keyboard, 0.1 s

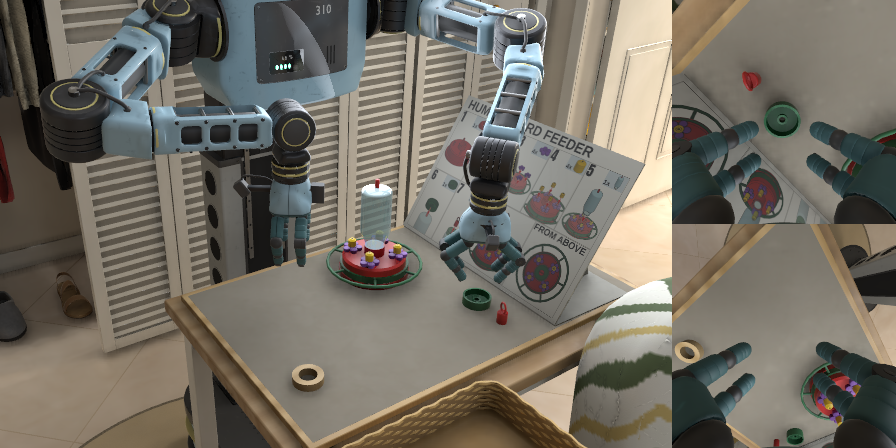R -65 586 1021, 0 100 1, 4 -1 100, 62, tips 19 -39 122, 19 39 122, -19 39 122, -19 -39 122. L 256 646 1043, -1 100 1, -100 -1 7, 45, tips 19 31 115, 19 -31 115, -19 -31 115, -19 31 115. Base. Camera 711, 1 46 89, 100 -1 0

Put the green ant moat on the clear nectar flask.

R> a1 f1 s1 L> f1
